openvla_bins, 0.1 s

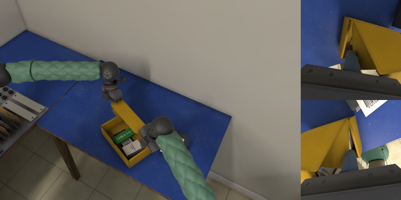R -30 200 1127, -35 46 82, 53 82 -23, 0. L -177 48 1241, 3 85 53, 64 39 -67, 0. Base. Camera 1154, 5 -62 -78

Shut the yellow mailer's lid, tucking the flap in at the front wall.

128 129 129 129 129 128 0 128 128 128 129 129 128 0 128 128 128
